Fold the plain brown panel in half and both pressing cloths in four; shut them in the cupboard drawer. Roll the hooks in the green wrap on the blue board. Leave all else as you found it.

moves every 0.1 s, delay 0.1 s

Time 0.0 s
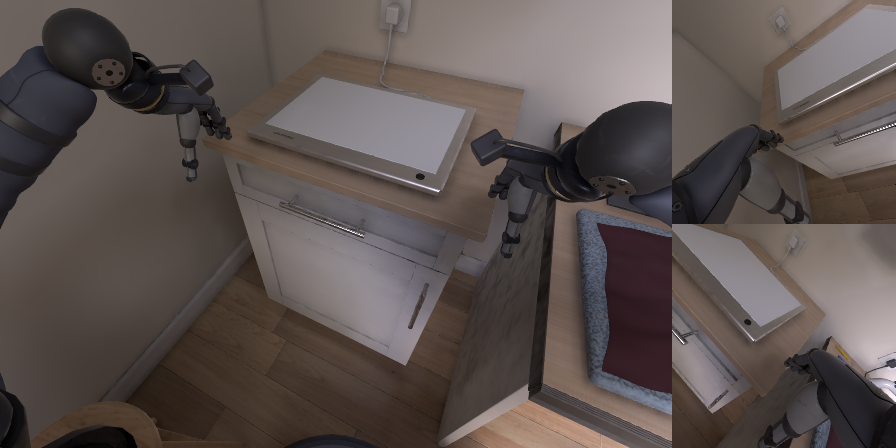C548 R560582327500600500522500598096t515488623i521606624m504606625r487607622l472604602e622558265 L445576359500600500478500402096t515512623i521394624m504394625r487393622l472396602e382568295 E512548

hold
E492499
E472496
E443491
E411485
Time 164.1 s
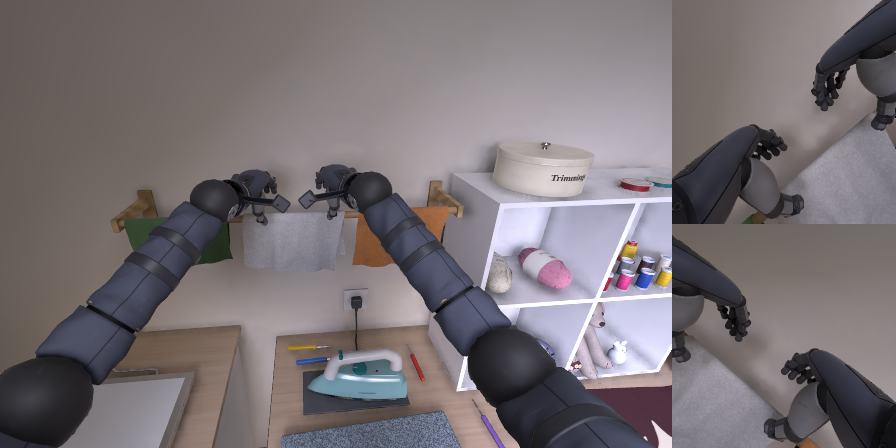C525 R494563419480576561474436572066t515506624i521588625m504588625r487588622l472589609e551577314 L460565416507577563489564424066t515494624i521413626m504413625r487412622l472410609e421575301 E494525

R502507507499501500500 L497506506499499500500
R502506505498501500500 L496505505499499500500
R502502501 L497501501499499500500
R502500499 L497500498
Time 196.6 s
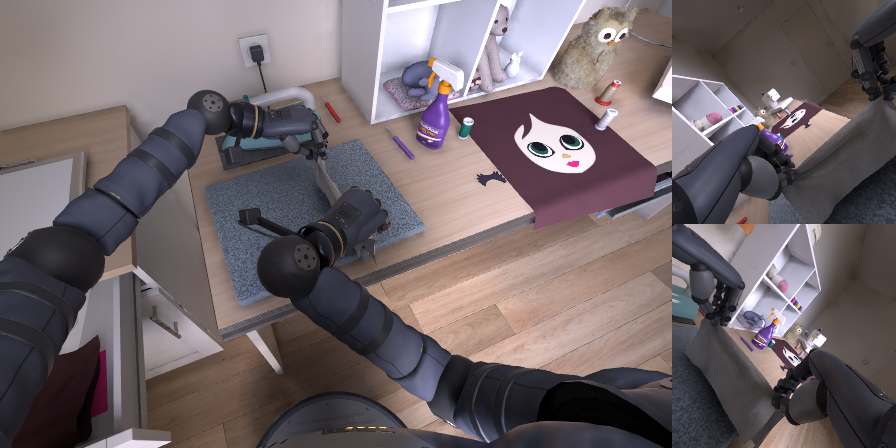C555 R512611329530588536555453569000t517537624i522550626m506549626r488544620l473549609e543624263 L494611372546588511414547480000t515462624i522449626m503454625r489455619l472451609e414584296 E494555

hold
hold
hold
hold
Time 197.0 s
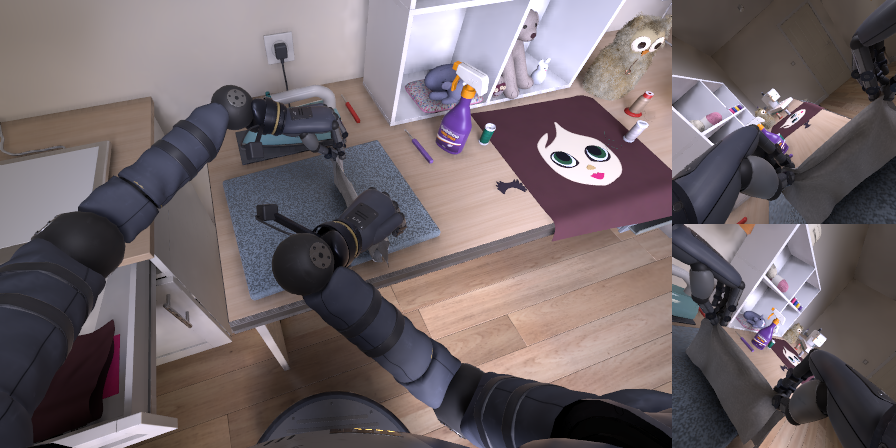C555 R516611329531588535558453566000t517537624i522550626m506549626r488544620l473549609e544624261 L500611372546588509413547484000t515462624i522449626m503454625r489455619l472451609e417584299 E496555

R496502498 L496502498
R491504496 L491504496
R489505495 L489505495
R489504495 L489504496
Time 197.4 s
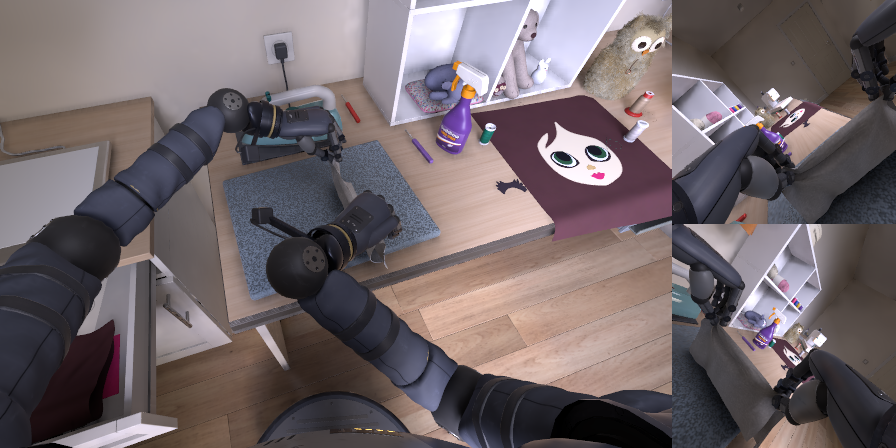C555 R514612328531588535558453566000t517537624i522550626m506549626r488544620l473549609e543624260 L497612371546588509413547483000t515462624i522449626m503454625r489455619l472451609e415584298 E496555

R489504495 L490504496
R490505496 L490505496
R490506496499500501500 L489506495499500502500
R490505496498500502500 L488507495499500503500
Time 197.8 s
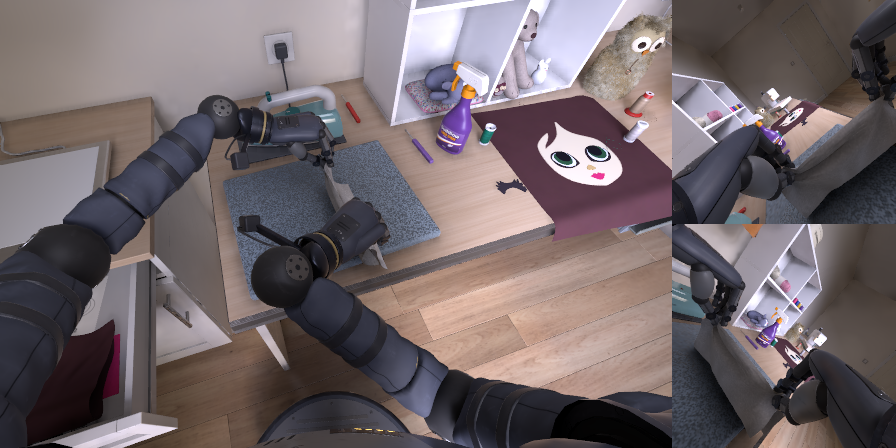C555 R509614326531588535558453566000t517537624i522550626m506549626r488544620l473549609e540624259 L493614370546588509413547484000t515462624i522449626m503454625r489455619l472451609e412586296 E496555

R494503498 L488508495499500504500
L489508496500501504500
L493505498
hold
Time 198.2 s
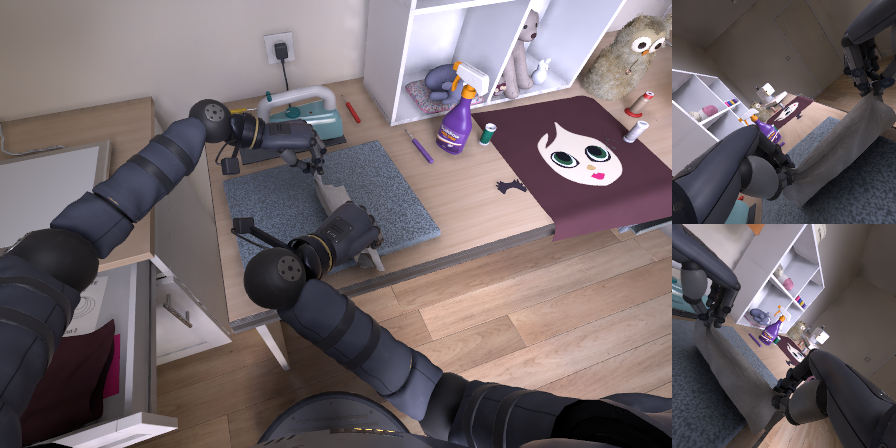C555 R507615325530589534559455567000t517537624i522550626m506549626r488544620l473549609e538624258 L488617368541591508411542484000t515462624i522449626m503454625r489455619l472451609e408586294 E496555

hold
R500500499 L500499500
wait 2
R496503499499496501500 L497502499
R491507497499493501500e507500502 L494504499499499501500
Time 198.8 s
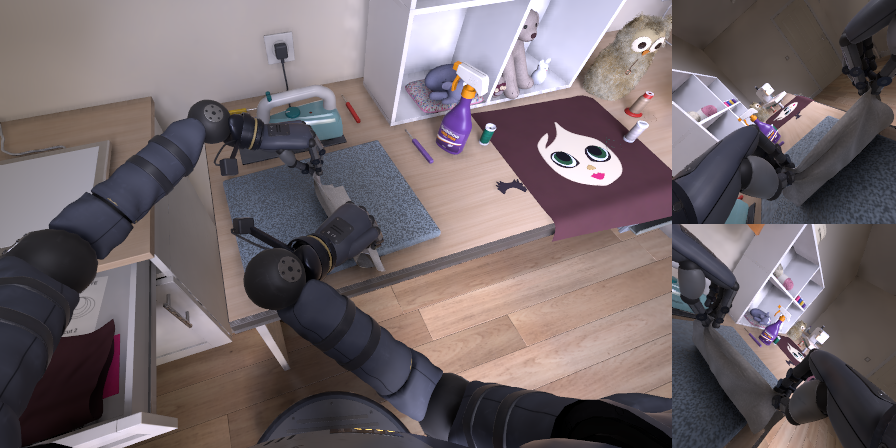C555 R507615325529589534559455567000t517537624i522550626m506549626r488544620l473549609e538624258 L488617368541591508411542484000t515462624i522449626m503454625r489455619l472451609e408586294 E496555

R488509496499492501500e510500506 L492505498
R489508497498492501500e510499508 L492505498
R489508497498492502500e510499507 L492506498
R489508497498493502500e509499507 L492505499500500501500
